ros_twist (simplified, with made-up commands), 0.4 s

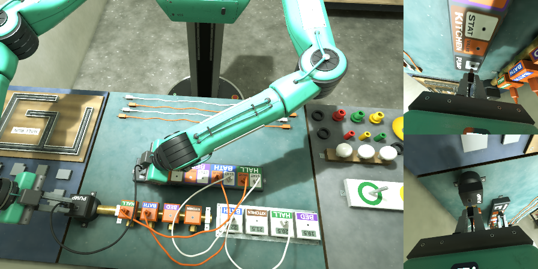R 782 -318 123, -1 57 -82, -100 0 1, 14. L 658 -137 79, -1 -58 -82, 100 -1 0, 14. Base. Camera 858 50 747, -44 -3 -90, -7 100 0

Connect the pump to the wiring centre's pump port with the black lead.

right_twist: {linear: {x: -0.001, y: 0.003, z: -0.026}, angular: {x: 0.02, y: -0.01, z: -0.02}}
right_gripper: {position: 0.000}
left_twist: {linear: {x: 0.005, y: 0.005, z: -0.028}, angular: {x: -0.03, y: 0.00, z: 0.00}}
left_gripper: {position: 0.000}
cmd_vel: {linear: {x: 0.000, y: 0.000}, angular: {z: 0.000}}
